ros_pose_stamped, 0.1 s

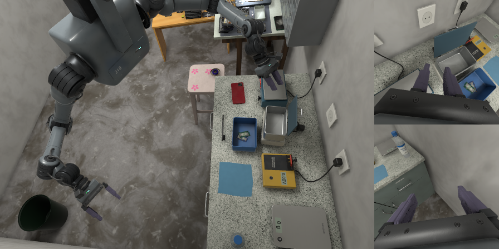R 332 -528 215, 78 -5 -63, -4 -100 3, 94. L 637 336 231, 68 -15 -71, -23 -97 -1, 32. Base. Camera 821 -385 1148, -40 31 -86, 80 58 -16
right_pose: {position: {x: 0.3323, y: -0.5279, z: 0.2148}, orientation: {x: 0.902, y: -0.014, z: 0.431, w: 0.021}}
right_gripper: {position: 0.0940}
left_pose: {position: {x: 0.6371, y: 0.3363, z: 0.2311}, orientation: {x: 0.919, y: -0.108, z: 0.376, w: 0.037}}
left_gripper: {position: 0.0324}
base: {forward: 0.0000, left: 0.0000, turn_left: 0.000}

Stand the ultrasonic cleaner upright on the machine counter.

right_pose: {position: {x: 0.3322, y: -0.5281, z: 0.2148}, orientation: {x: 0.902, y: -0.014, z: 0.430, w: 0.021}}
left_pose: {position: {x: 0.6173, y: 0.3731, z: 0.2464}, orientation: {x: 0.917, y: -0.167, z: 0.356, w: 0.066}}
